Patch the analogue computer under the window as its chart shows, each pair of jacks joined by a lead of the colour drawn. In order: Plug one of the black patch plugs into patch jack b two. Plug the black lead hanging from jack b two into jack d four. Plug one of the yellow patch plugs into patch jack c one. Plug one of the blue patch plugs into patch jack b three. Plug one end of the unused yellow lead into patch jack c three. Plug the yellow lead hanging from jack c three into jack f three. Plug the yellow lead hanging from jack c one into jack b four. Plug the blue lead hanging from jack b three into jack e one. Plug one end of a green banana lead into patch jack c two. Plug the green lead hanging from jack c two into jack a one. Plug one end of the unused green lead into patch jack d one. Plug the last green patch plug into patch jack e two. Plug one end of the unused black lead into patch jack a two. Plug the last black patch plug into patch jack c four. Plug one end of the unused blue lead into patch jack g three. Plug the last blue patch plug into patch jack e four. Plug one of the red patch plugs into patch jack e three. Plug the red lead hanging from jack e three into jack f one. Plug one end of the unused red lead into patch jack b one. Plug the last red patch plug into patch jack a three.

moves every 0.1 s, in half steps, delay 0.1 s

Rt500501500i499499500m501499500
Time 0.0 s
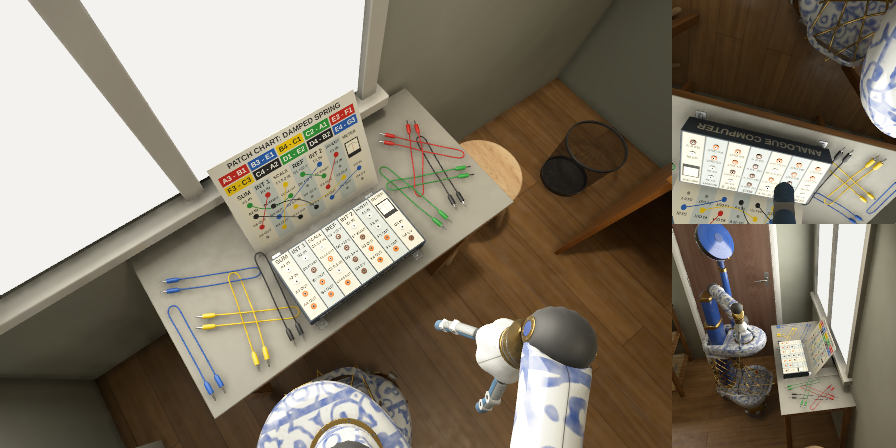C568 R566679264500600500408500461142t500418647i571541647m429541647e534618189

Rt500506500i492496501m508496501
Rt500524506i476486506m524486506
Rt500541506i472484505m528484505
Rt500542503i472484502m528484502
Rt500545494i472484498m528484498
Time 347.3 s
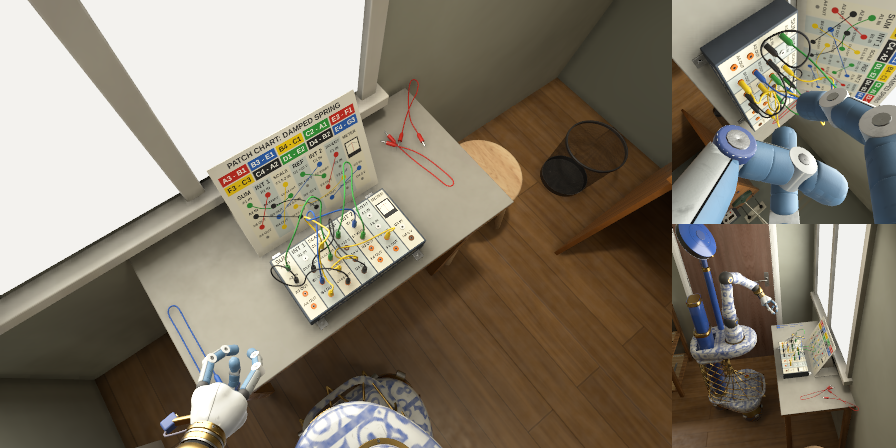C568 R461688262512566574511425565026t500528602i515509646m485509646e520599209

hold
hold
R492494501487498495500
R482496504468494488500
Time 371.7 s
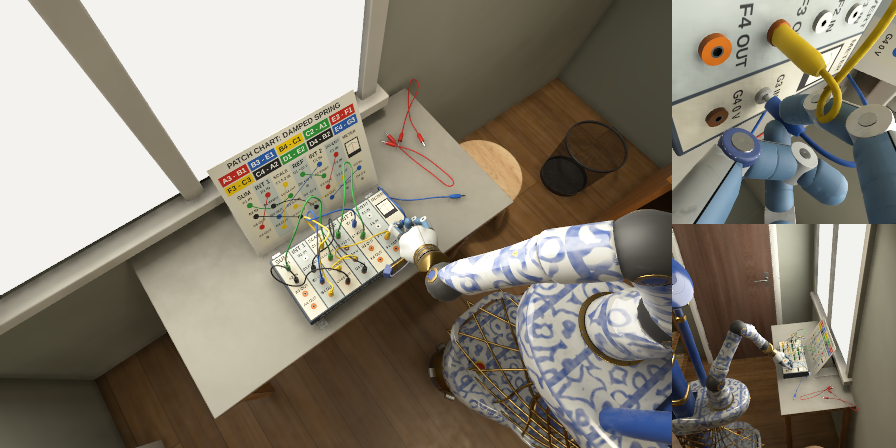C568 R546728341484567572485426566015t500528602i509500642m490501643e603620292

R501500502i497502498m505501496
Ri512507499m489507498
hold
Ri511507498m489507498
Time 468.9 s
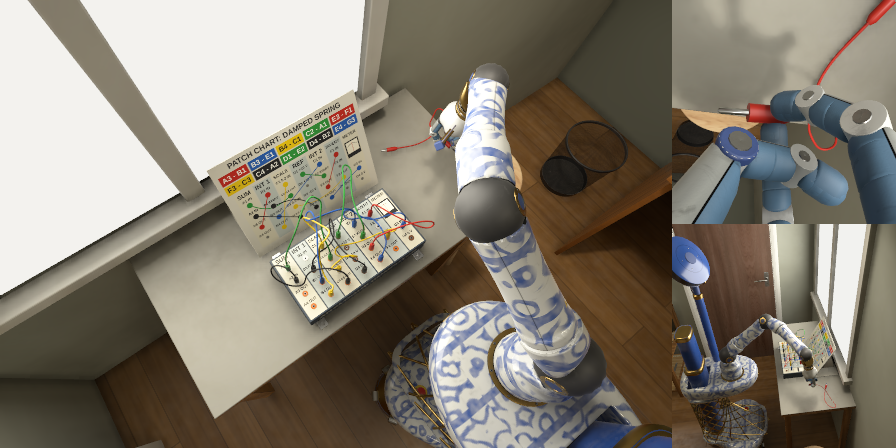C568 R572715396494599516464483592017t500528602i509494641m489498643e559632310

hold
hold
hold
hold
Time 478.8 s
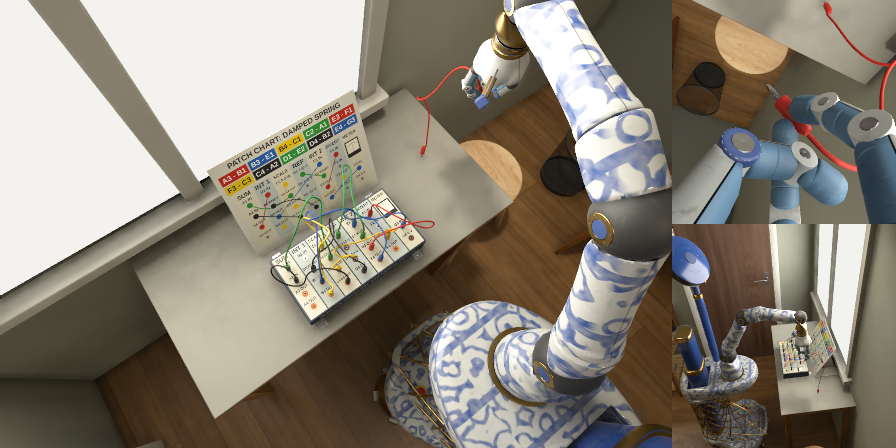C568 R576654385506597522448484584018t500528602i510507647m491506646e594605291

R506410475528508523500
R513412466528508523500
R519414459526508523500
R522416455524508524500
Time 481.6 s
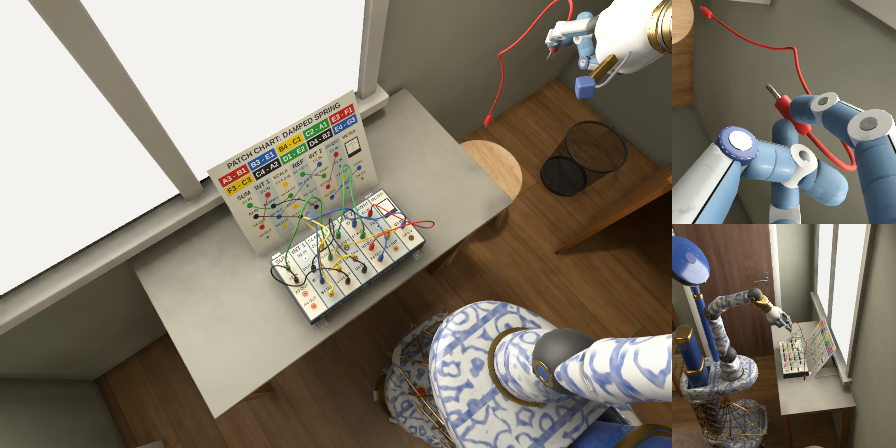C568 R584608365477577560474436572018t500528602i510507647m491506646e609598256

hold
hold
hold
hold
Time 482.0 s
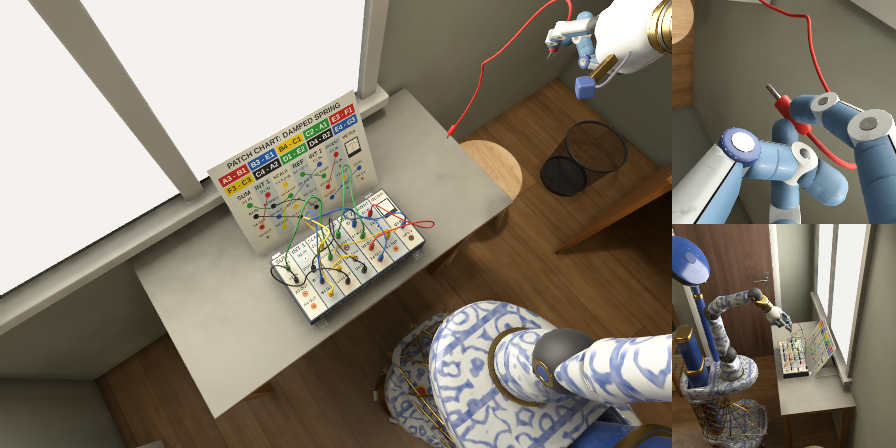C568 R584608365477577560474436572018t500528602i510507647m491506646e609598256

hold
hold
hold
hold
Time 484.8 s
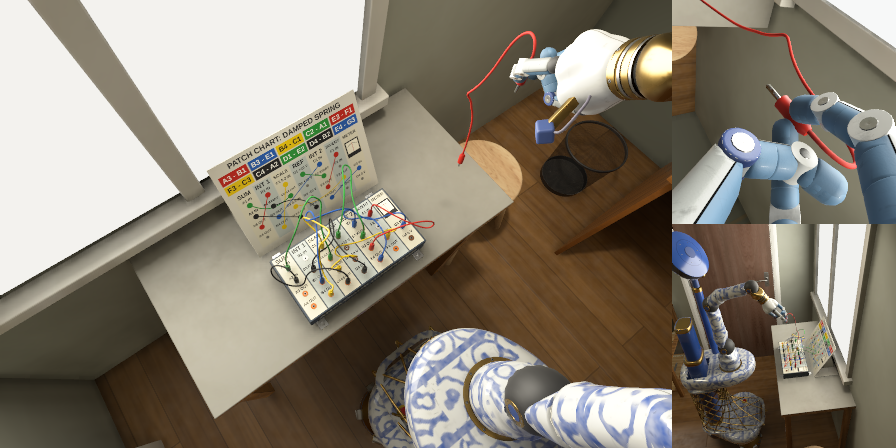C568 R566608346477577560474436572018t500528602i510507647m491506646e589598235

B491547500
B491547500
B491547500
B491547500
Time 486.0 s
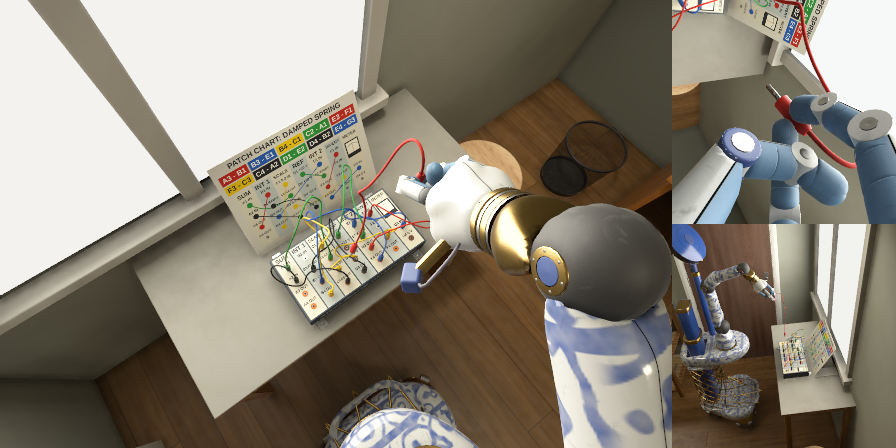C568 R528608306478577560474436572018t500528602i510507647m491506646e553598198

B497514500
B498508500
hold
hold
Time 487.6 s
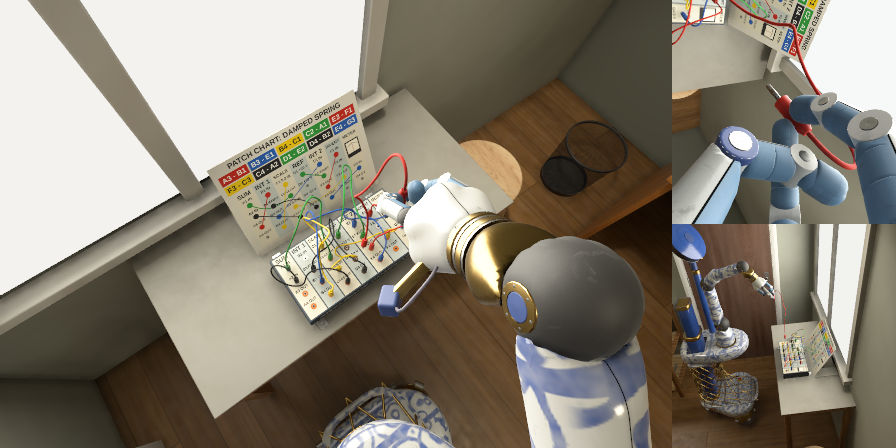C568 R524608302478577560474436572018t500528602i510507647m491506646e548598193

hold
hold
R482502490
R460502479
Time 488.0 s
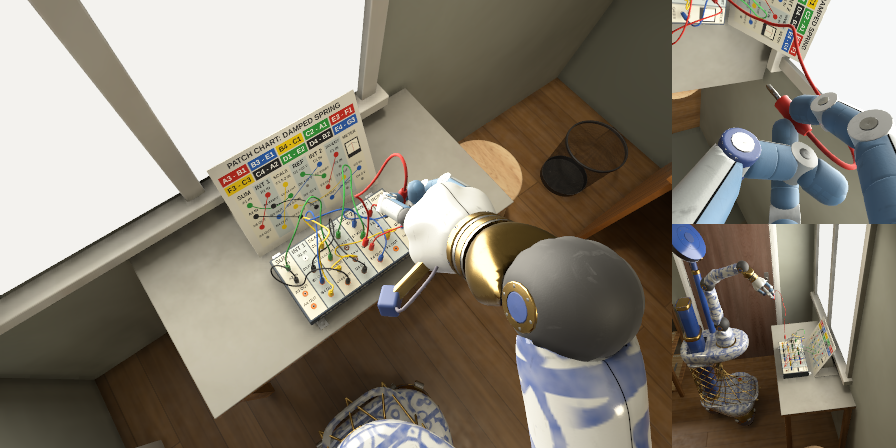C568 R524608302478577560474436572018t500528602i510507647m491506646e548598193

R438502464502502499500
R423506456
R417506452500502500500
R415506453501504502500
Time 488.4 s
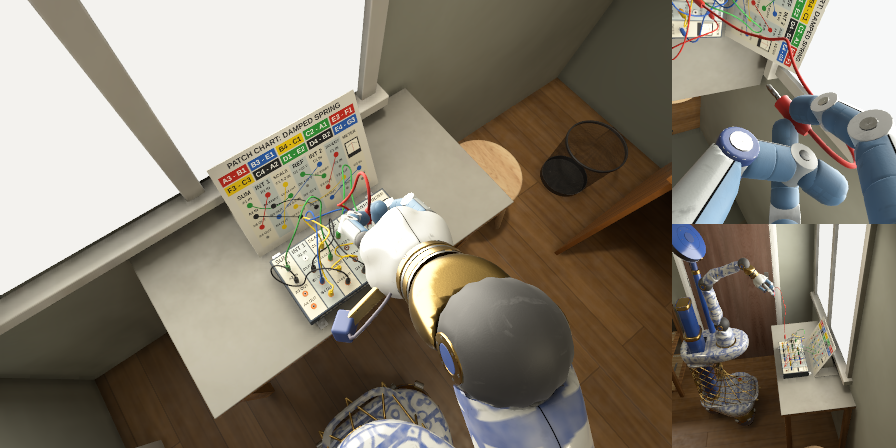C568 R509609293479576561474435572018t500528602i510507647m491506646e549599188

R413508453501504502500
R412506452503504501500
R415506453502504499500
R415508453500504500500
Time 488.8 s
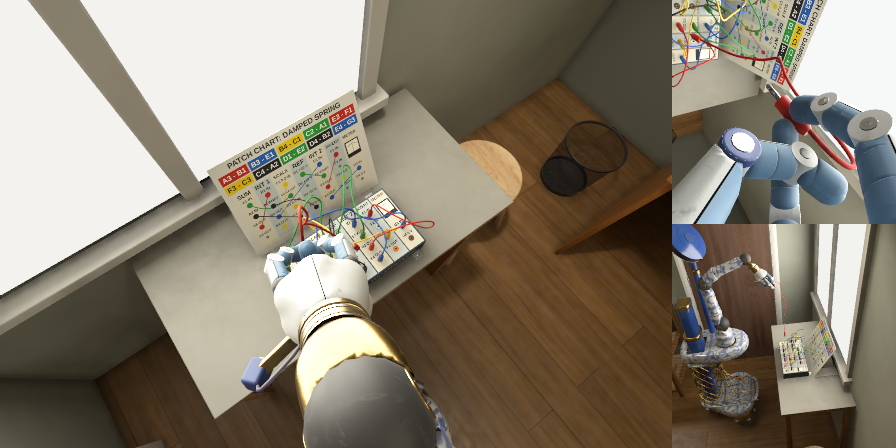C568 R492611284480575563477434572018t500528602i510507647m491506646e548599186

R413508453501504502500
R413506453503504501500
R415506453503504501500
R414510455503504501500
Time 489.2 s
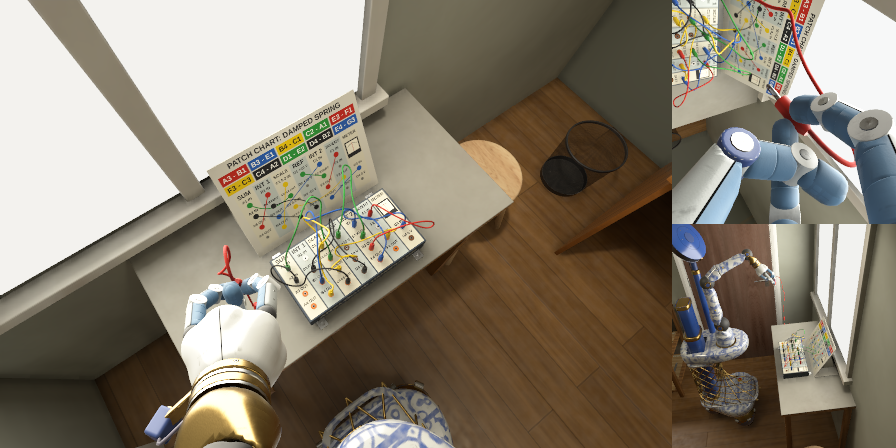C568 R473612273483575564480434572018t500528602i510507647m491506646e544599190

R415524462501504502500
R419538471501504502500
R429556488503504501500
R440572503503504501500
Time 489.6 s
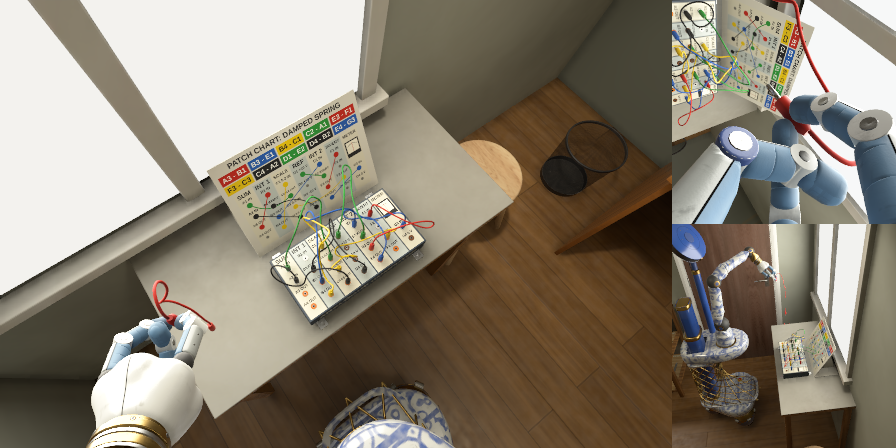C568 R453619264485574566483432572018t500528602i510507647m491506646e535599202

R450580516503504501500
R459586521503504501500
R468590521502504504500
R476592520502504504500
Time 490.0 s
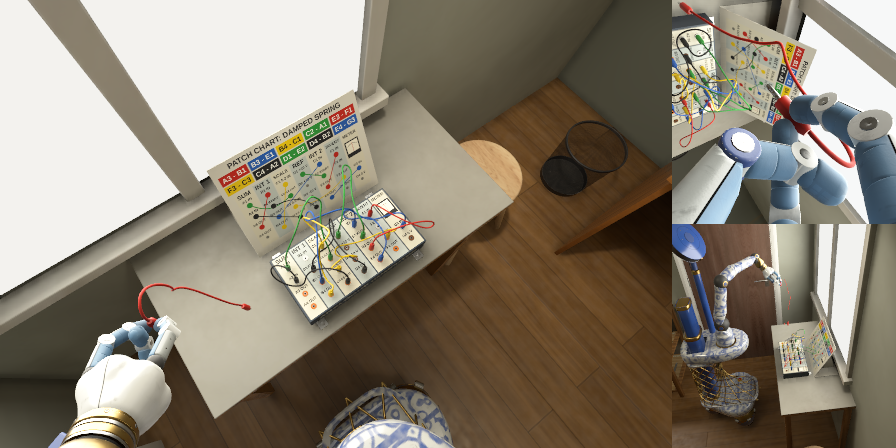C568 R442638267488572568486431571018t500528602i510507647m491506646e529600209

R484592518503502501500
R490594516503502501500
R500594515503504501500
R510594517
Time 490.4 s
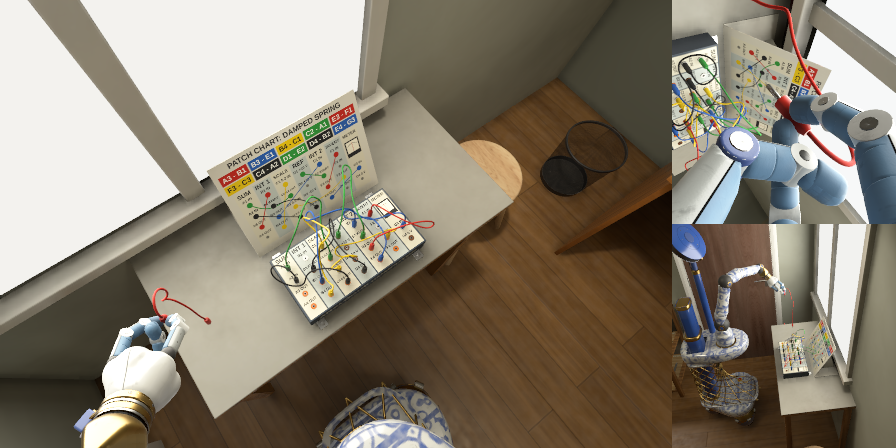C568 R439656271489571570488430570018t500528602i510507647m491506646e526601212

R526588523500502500500
R542578529
R558564537
R570550543
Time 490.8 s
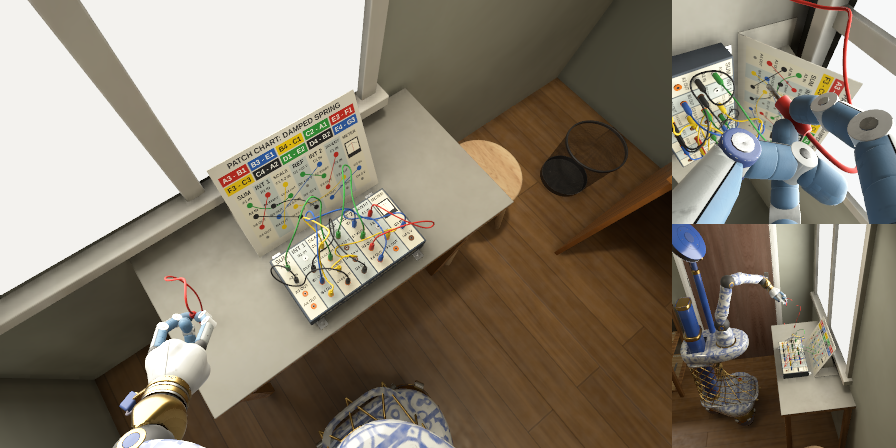C568 R446677277490570570490429570018t500528602i510507647m491506646e526602214

R575542545
R575538545
R576538547
R576538551
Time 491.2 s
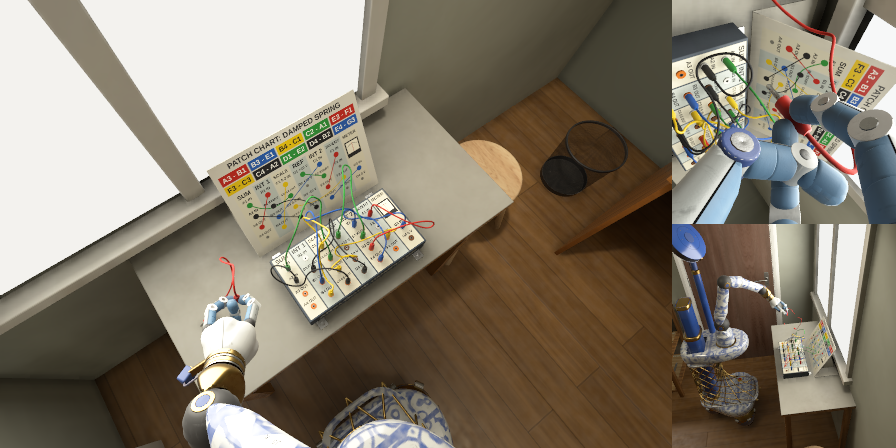C568 R460686286490570570490429570018t500528602i510507647m491506646e530601212

R573540555
R567542556
R561546558
R557550562e501512552
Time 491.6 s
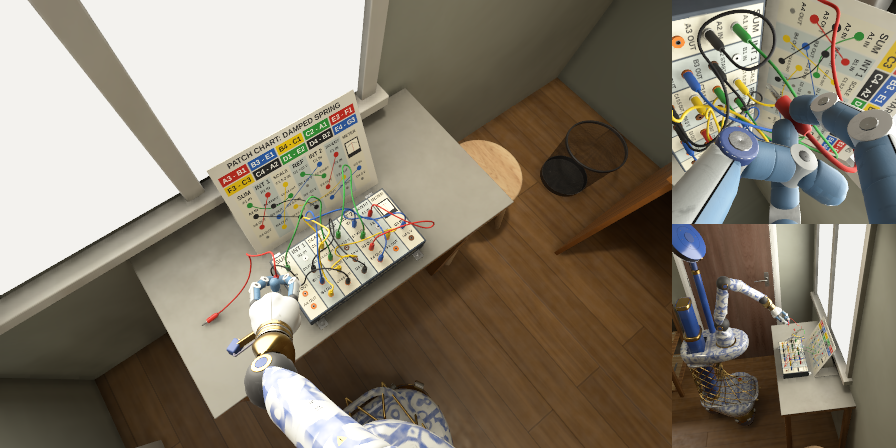C568 R477696300490571570490429570018t500528602i510507647m491506646e532601217

R545558561
R533566560
R517574552503500501500
R502578543
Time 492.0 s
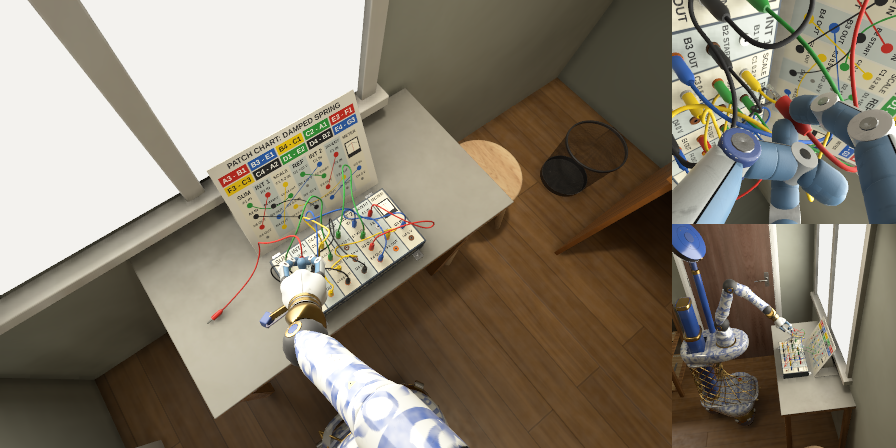C568 R486708312490571570490430570018t500528602i510507647m491506646e532605228

R497564532
R496544521
R496522511
R496508502
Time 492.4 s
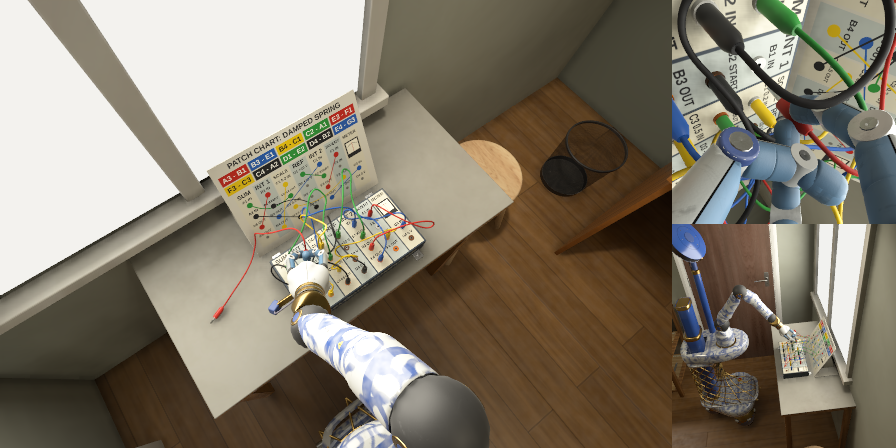C568 R486722319490570570490429570018t500528602i510507647m492507646e529612243

hold
R499500498
hold
hold
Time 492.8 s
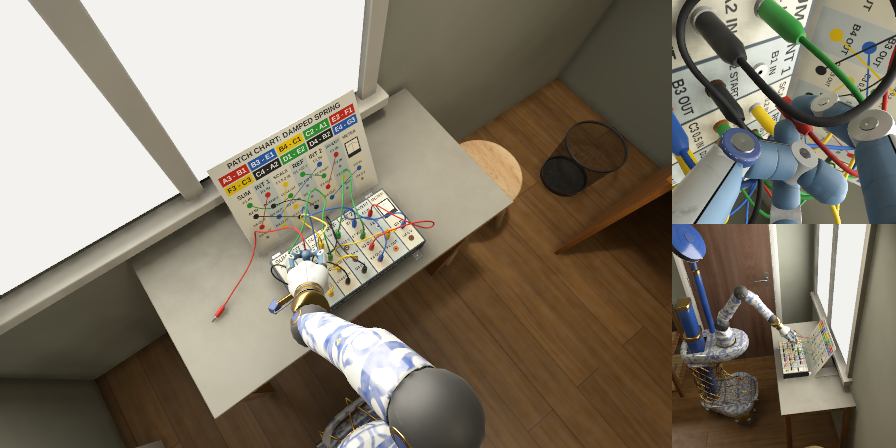C568 R486723319490570571490429569018t500528602i510507647m492507646e529613244

hold
hold
hold
hold
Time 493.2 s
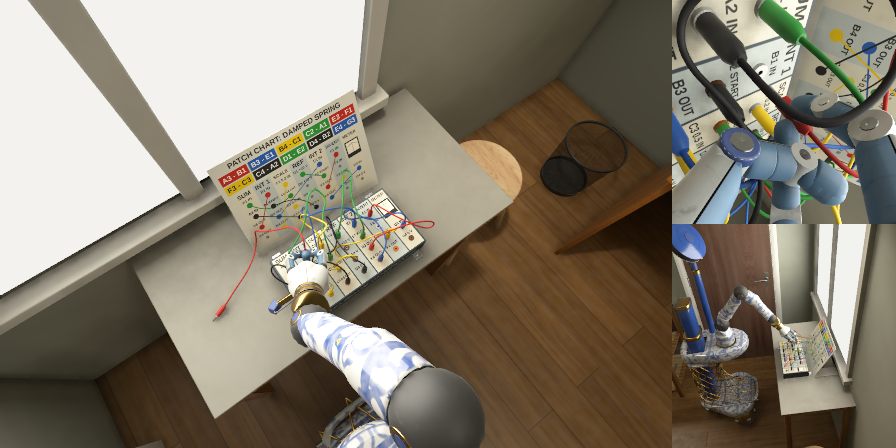C568 R486723319490570571490429569018t500528602i510507647m492507646e529613244

R498502501
R497506499
R496508495
R496510495
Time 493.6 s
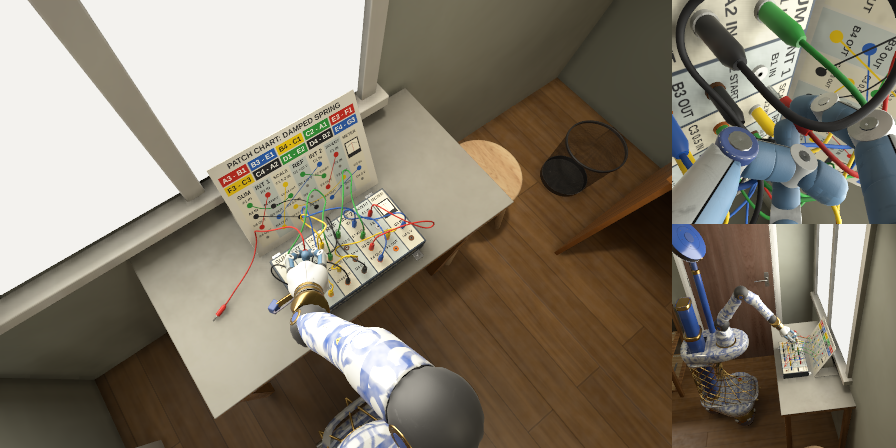C568 R486724319490570571490429569018t500528602i510507647m492507646e529614244

R497510497
R497510499
R499510498
R500512500
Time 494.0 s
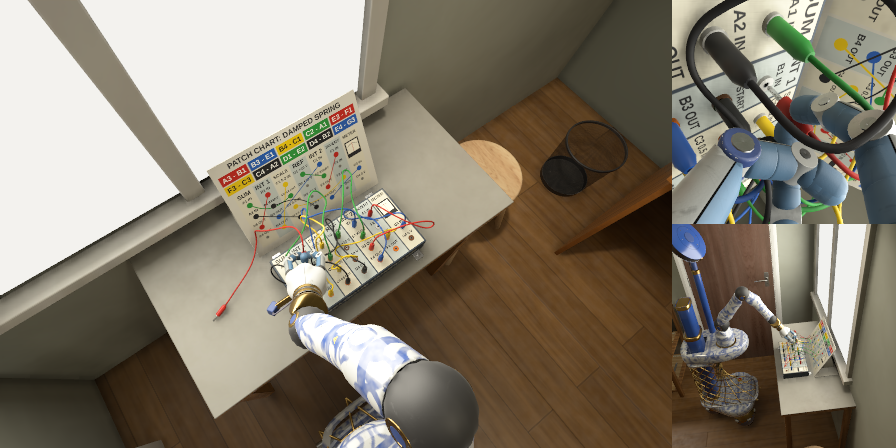C568 R485726319490570571490429569018t500528602i510508647m492507646e528615246

R501512502
R501512502
R500512500
R500512500
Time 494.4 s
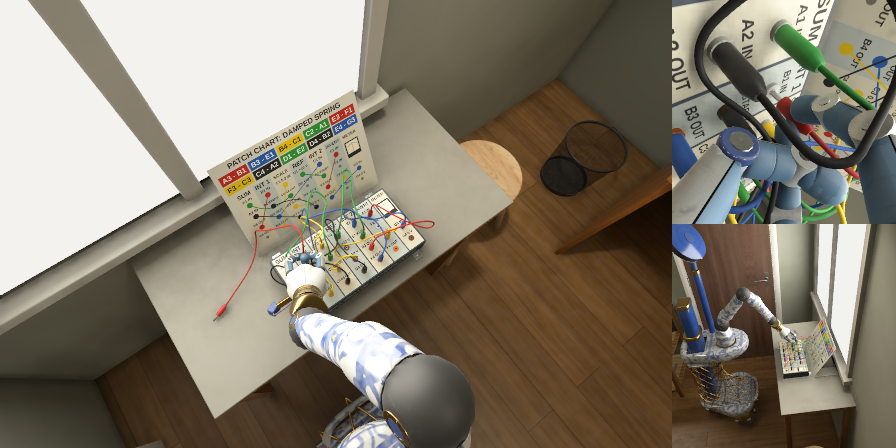C568 R485728319490570571490429569019t500528602i510508647m492508646e528616248

R501510502
R501510502
hold
R500508500
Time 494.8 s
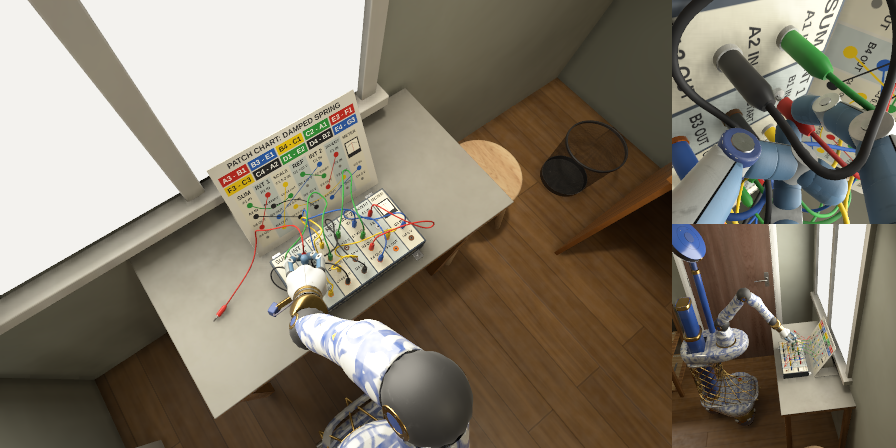C568 R485729319490570571490429569019t500528602i510509647m492508646e527617249

hold
R500500500
hold
hold
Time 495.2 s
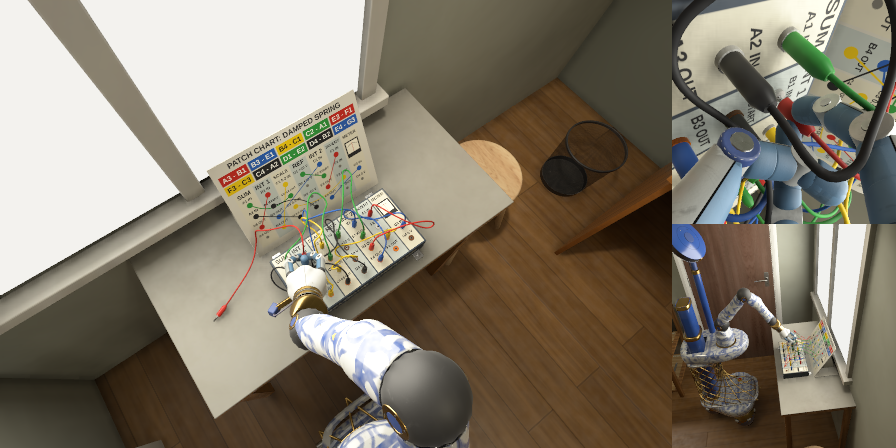C568 R485729319490570571490429569019t500528602i510509647m491508646e528617249

hold
hold
hold
hold
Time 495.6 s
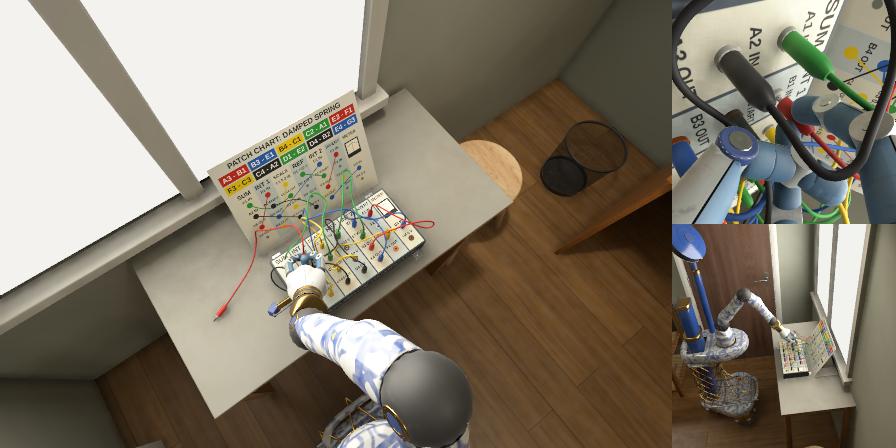C568 R485729319490570570490429569019t500528602i510509647m491508646e528617249

hold
hold
R501502502i505503500m496503499
Ri508504500m489506499
Ri509505499m488507498
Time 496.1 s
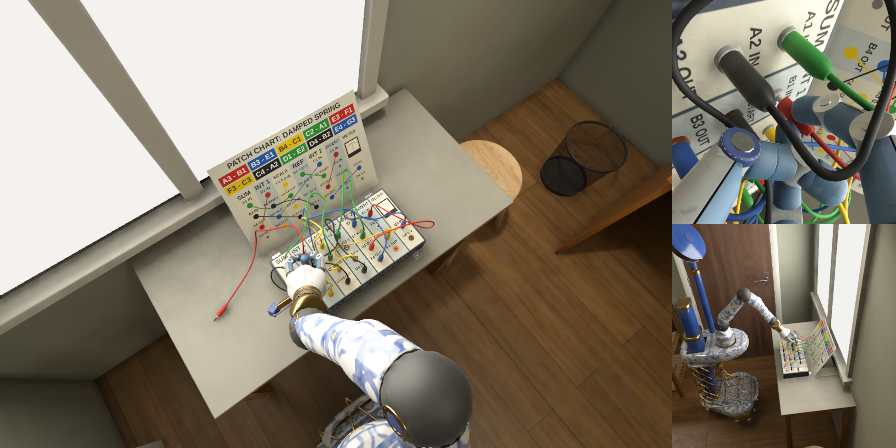C568 R485729319490570570490429570021t500528602i511509647m491509646e528617249

Ri507504500m486507499
Ri501500501m498499502
Ri498497501m503495502
Rm506494502
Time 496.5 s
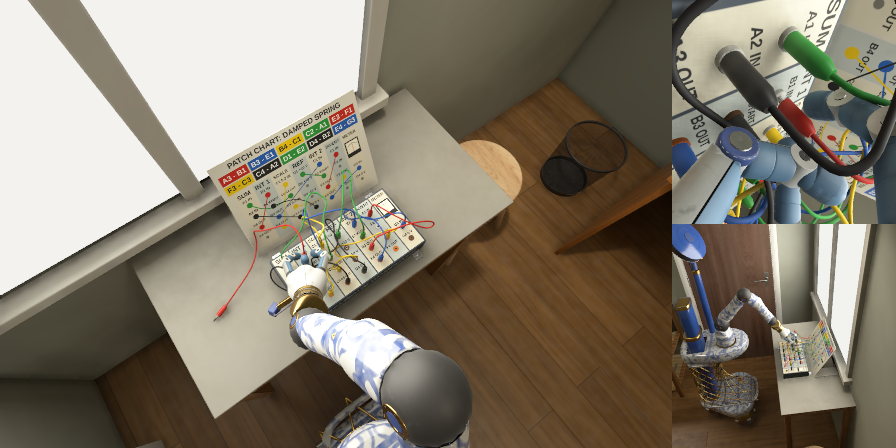C568 R485729319490570571490429569035t500528602i517513646m479516645e528617249

R500500500i498496500m505495501
Rm503497500
hold
hold
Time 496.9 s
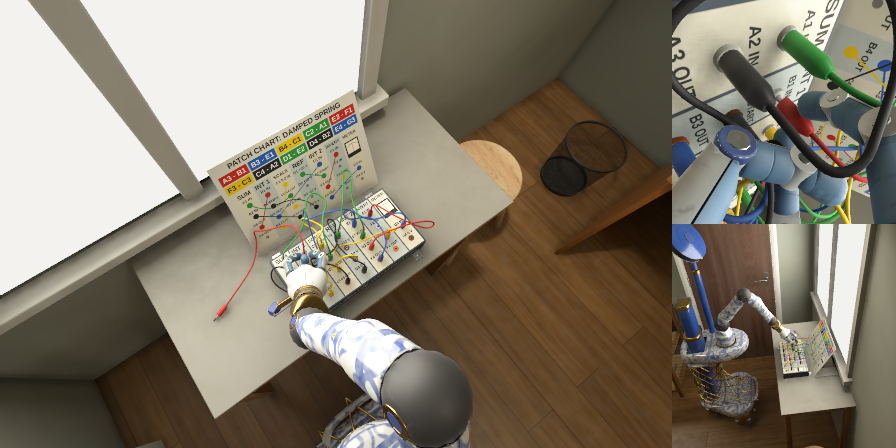C568 R485729319490570571490429569027t500528602i515510647m485510647e528617249

R499492503
R498482505
R497478508
R497480508
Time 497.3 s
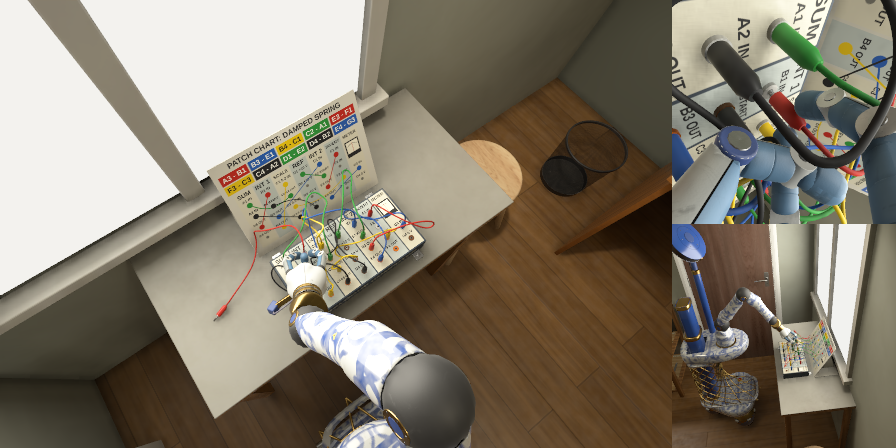C568 R485726320490570570490429569025t500528602i514508647m485509647e528615247

R498488505m500499500
hold
R500498500
hold
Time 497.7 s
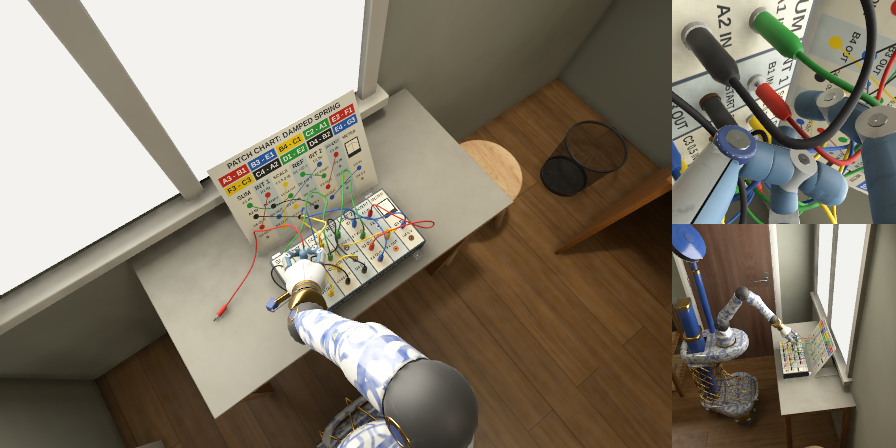C568 R485725321490570571490429569025t500528602i514508647m485509647e528615246

hold
hold
R499498498
hold
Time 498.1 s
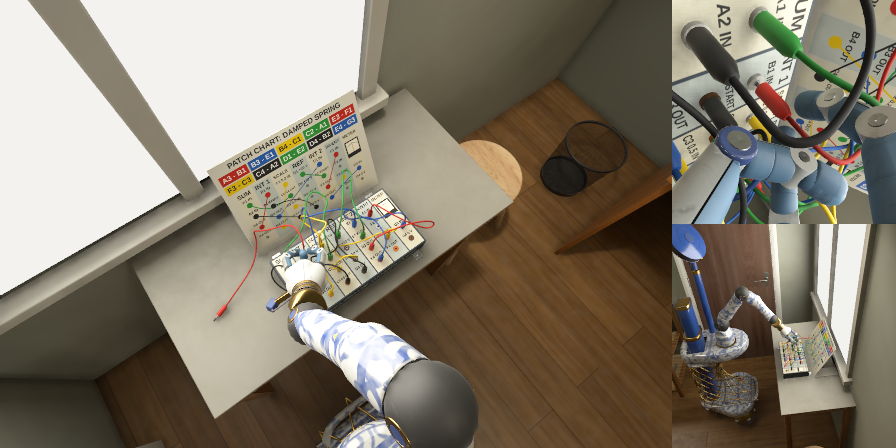C568 R485725321490570571490429569025t500528602i514508647m485509647e528615246

hold
hold
hold
Ri486492495m514492495
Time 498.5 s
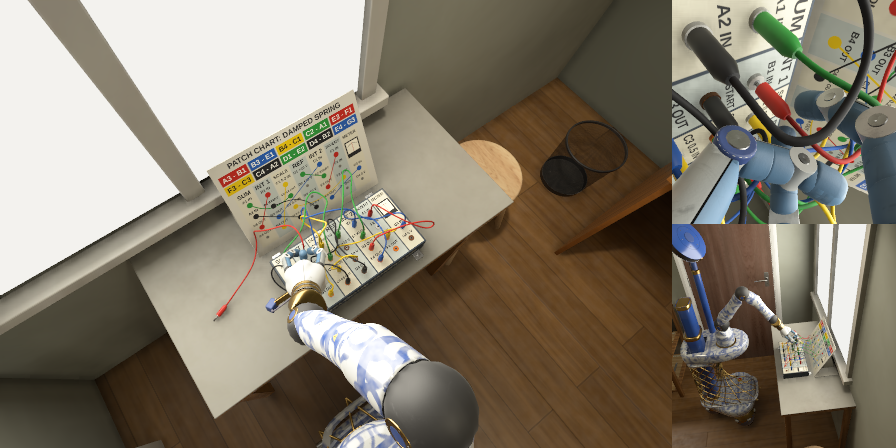C568 R484725320490570571490429569025t500528602i514508647m485509647e528615246

Ri482490490m518489490
hold
Ri485492488m517491488
Ri479490483m522490482
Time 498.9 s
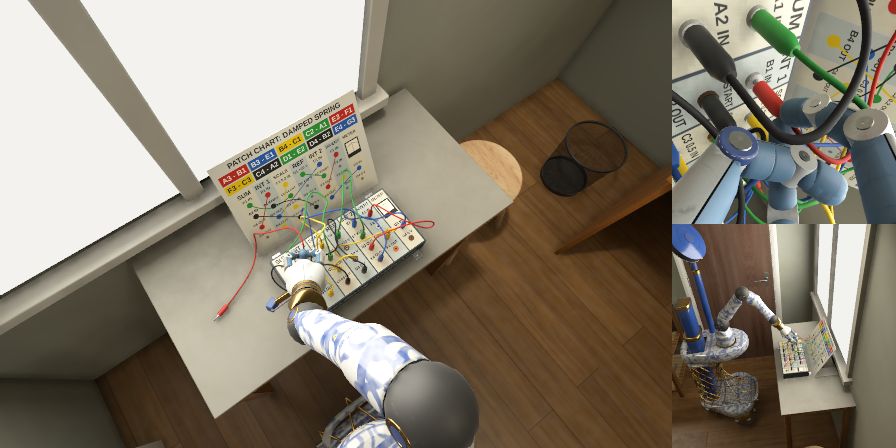C568 R485724321490570571490429569011t500528602i506502643m493502643e528615246

Ri478490482m523491482
Rm523492481
Rm523494481
Ri479492483m523494482
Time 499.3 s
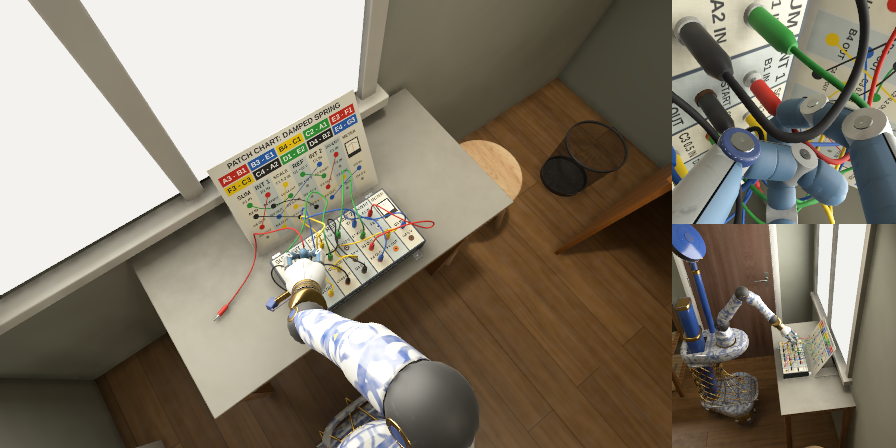C568 R485724321490570571490428569010t500528602i506500642m494500642e528615246

hold
hold
R498512496
R498518496
R500524496
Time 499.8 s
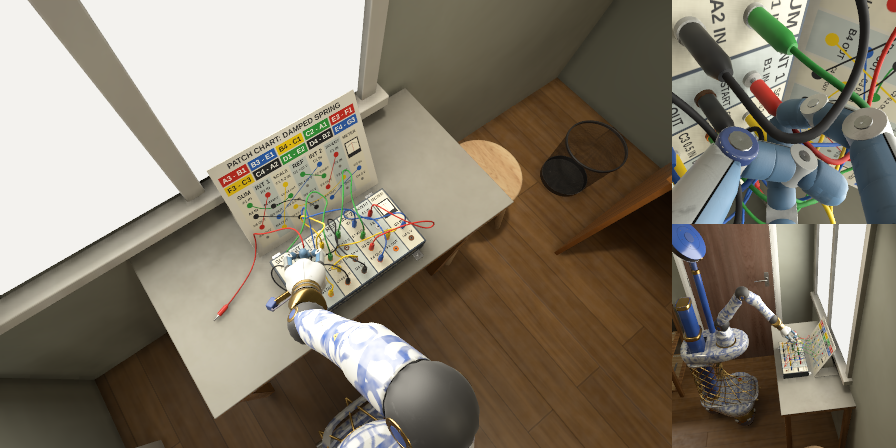C568 R485724321490569571490428569010t500528602i505501642m494501642e528615246

R498530496
R498532496
R498532496
hold
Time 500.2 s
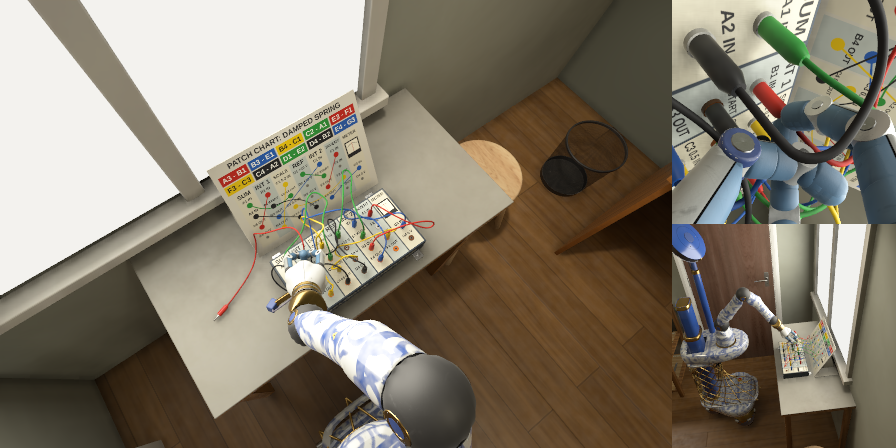C568 R485726321490569572490427568013t500528602i505505642m494505642e528616248

hold
hold
Ri483488486m520489484
Ri513507500m489507500
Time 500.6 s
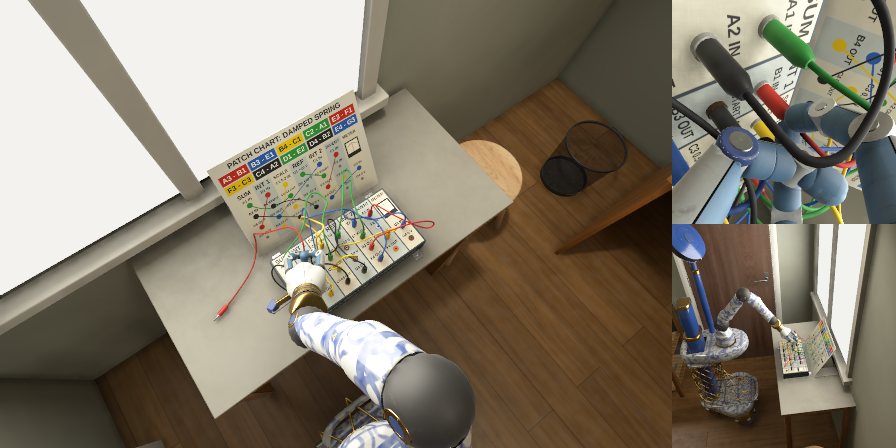C568 R485727320490569572490427568014t500528602i505507642m494507642e528617248

Ri511506498m489506498
Ri513504498m488504498
Ri511503500m483504500
Ri503500503m491502503
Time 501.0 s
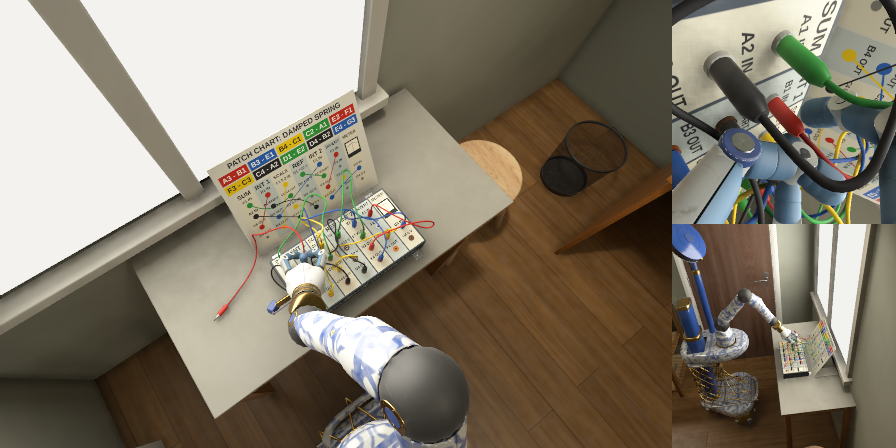C568 R484730320490570571490429569032t500528602i517513640m482513640e527618250

Ri498498505m501498505
Ri496496504m509494503
Ri497496503m508495503
hold
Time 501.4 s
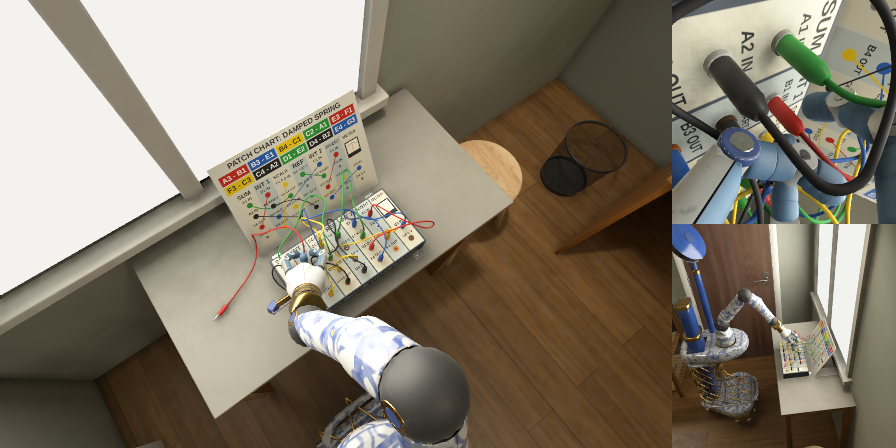C568 R484730320490570571490429569030t500528602i516512645m482511644e527618250

hold
Ri499498500m501499501
hold
hold
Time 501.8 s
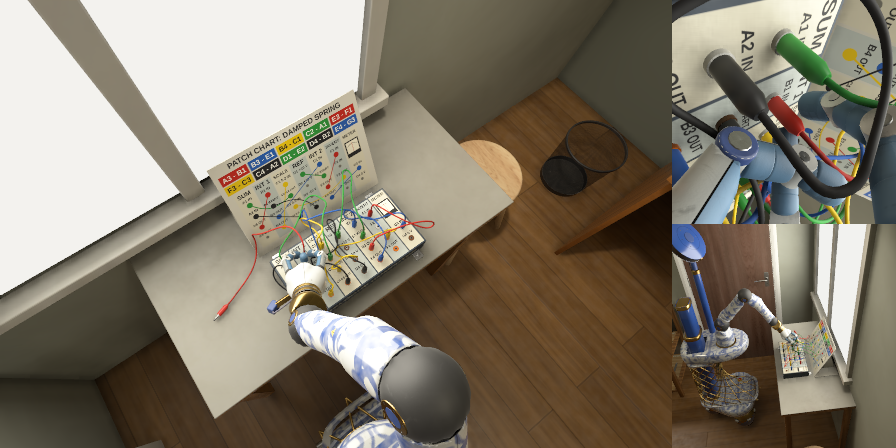C568 R484730320490570570490429570027t500528602i515510646m485510647e527618250

R501500497
R502486486
R505466472
R504434461
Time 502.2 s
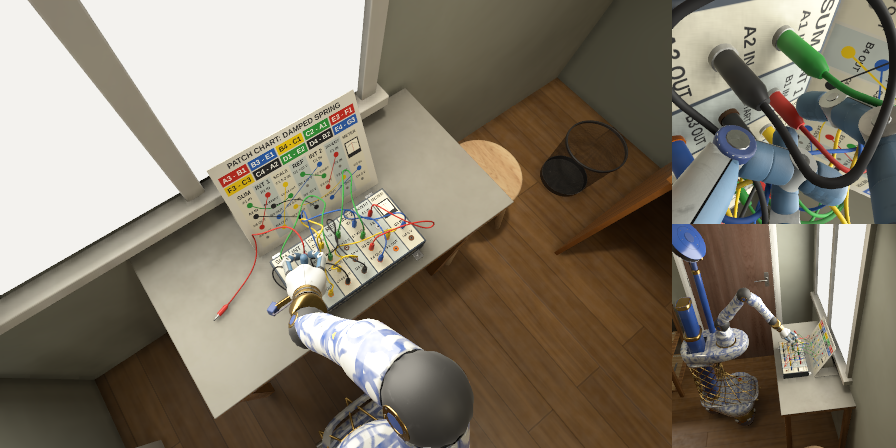C568 R485728318490570570490429570026t500528602i515509646m485510647e528617248

R506408460498500501500
R502400471493504503500
R495422489489504505500
R494462501
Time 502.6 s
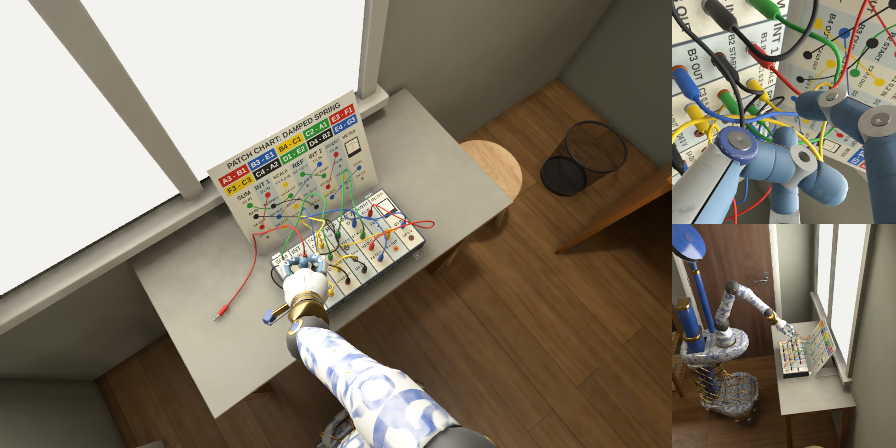C568 R485709311489572569492431572026t500528602i515509646m485509647e531606231

hold
R501500502
hold
R500498500
R497482499496502502500
